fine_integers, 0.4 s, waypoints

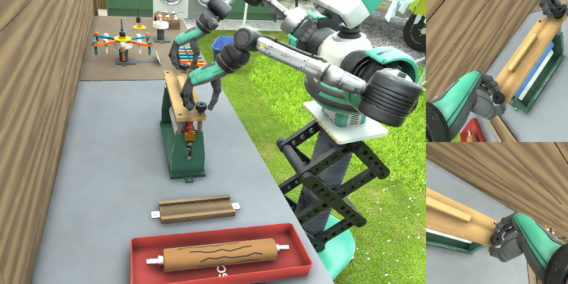R 557 -142 240, -2 -1 -100, 98 -21 -1, 33, tips 15 23 124, 21 71 125, 4 71 125, -13 71 121, -28 74 109. L 556 153 242, 0 0 -100, -91 41 0, 35, tips 16 -23 124, 21 -73 126, 4 -72 126, -13 -72 122, -27 -74 110. Base. Camera 741 958 664, -23 -80 -55, -97 22 8
55679,-14206,23985,-24430,-19684,258,3252,1496,2348,12390,2122,7134,12538,376,7066,12519,-1269,7103,12149,-2816,7359,10933,55598,15280,24184,-17083,26316,-8,3473,1598,-2265,12440,2072,-7260,12561,423,-7216,12574,-1262,-7219,12199,-2723,-7401,10960,0,0,0

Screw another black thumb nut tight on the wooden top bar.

55475,-14388,24122,-14112,-28000,52,3339,1510,2306,12393,2121,7211,12540,405,7064,12519,-1269,7206,12147,-2716,7416,10935,55864,15205,24206,-26486,16936,-28,3432,1571,-2264,12441,2128,-7135,12534,434,-7171,12576,-1259,-7235,12195,-2712,-7434,10959,-22,10,4
